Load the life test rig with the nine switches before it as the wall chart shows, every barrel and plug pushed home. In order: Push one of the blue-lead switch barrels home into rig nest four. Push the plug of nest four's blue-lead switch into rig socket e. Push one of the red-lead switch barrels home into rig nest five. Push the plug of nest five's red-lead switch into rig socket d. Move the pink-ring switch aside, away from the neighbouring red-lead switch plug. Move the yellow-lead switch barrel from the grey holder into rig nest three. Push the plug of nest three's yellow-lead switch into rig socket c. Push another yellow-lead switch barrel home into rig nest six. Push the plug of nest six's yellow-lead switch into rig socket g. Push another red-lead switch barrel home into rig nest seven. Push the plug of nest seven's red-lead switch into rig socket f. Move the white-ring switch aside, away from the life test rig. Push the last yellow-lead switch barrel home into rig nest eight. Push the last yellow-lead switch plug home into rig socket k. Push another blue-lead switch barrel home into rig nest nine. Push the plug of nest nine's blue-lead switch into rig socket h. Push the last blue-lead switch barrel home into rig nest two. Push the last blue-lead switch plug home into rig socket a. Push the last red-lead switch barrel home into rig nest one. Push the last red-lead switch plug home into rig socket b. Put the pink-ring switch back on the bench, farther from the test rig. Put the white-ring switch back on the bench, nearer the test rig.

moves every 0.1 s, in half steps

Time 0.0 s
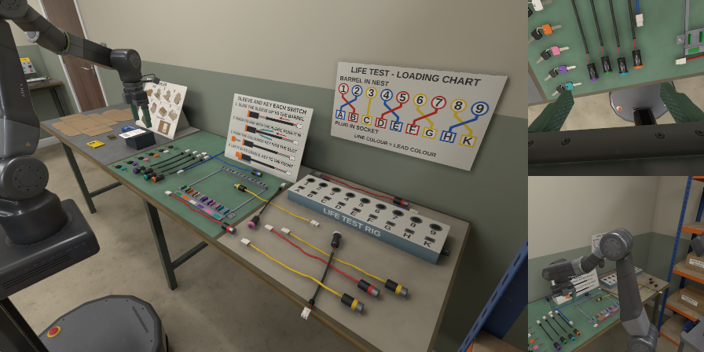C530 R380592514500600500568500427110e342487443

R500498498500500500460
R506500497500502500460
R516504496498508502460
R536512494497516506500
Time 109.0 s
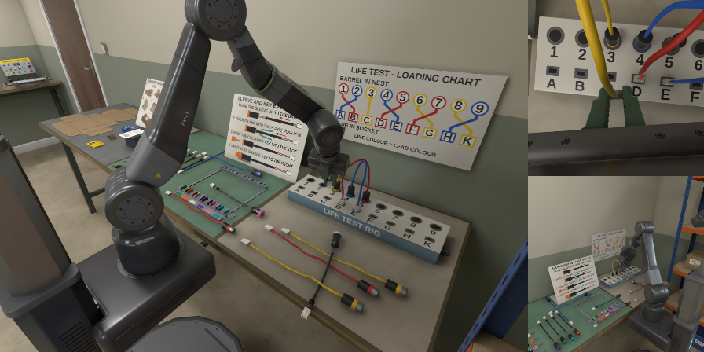C530 R553622441524591535583499444016e477498406

R503564550515538490500
R507550531507520493500
R504532516
R500514504
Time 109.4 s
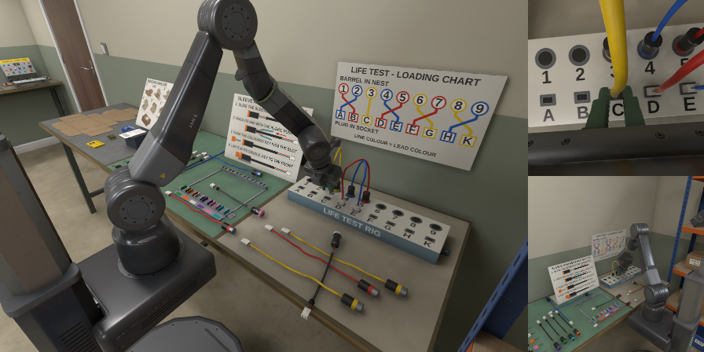C530 R554631447532588536575499434016e482503413

R498502500500500500500
R498498500
hold
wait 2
R498500500
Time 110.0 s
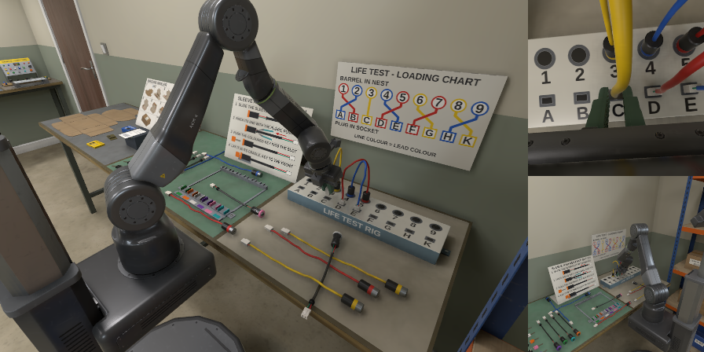C530 R554632447532588535575499434016e482504413

R498504500
R498508500
R498508500
R498508498
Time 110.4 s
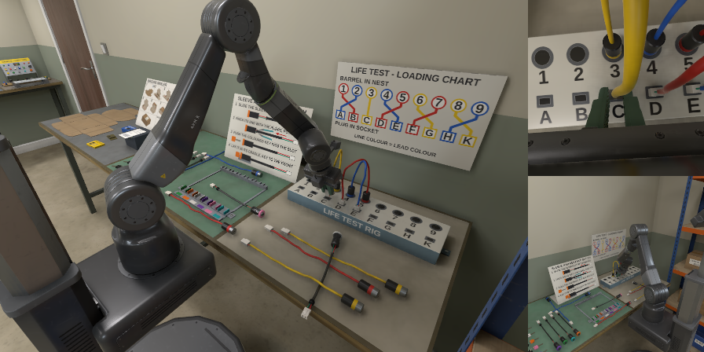C530 R554633447532588536575499434016e483505414

R498508498
R498508498
R498508500
R498510500
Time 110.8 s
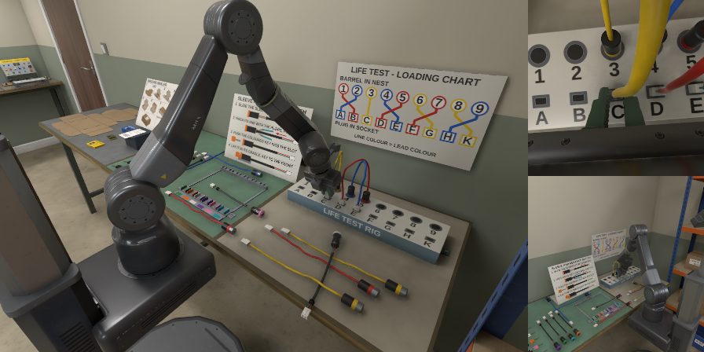C530 R554636447532588535575499434016e485506414

R498510500
R498510500
R498514500
R498514500
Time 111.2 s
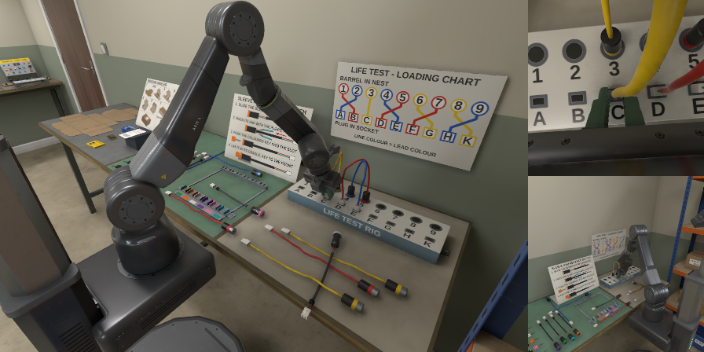C530 R554637447533588536575499434016e485507415

R498516500
R498518500
hold
hold
R498504500
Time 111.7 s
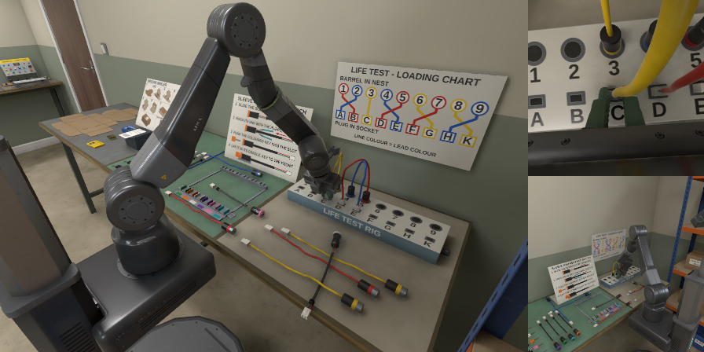C530 R554638447533587536575499434016e486507415

R498498500498500500511
hold
R498498500500500500500
hold
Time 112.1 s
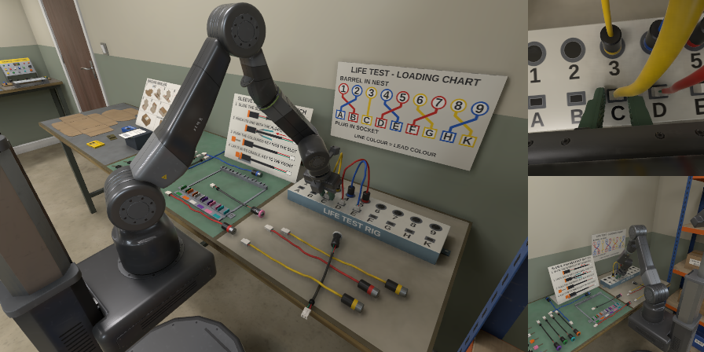C530 R554638447532588535575499434027e486507415

hold
R498498498
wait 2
R493488495500500500508
R489476489
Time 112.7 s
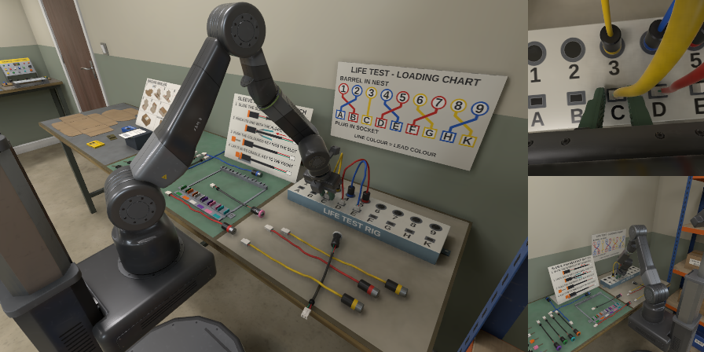C530 R554637447532588536575499434027e486507415

R480456478
R470442467
R463436456
R461442452496498502500
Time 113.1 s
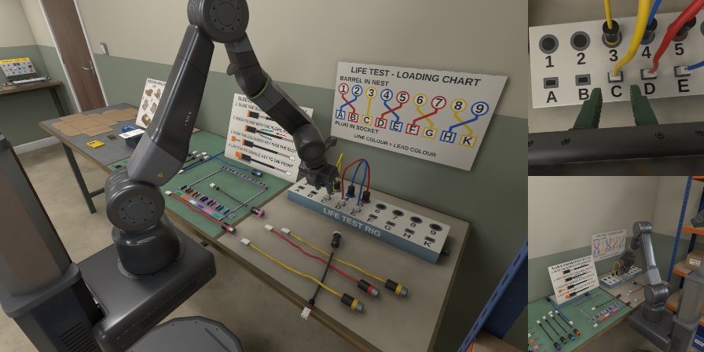C530 R549626440532588536575499434035e476498408

R468462447489490509500
R479484438480482516500
R485512417466474524500
R487530399455464529500
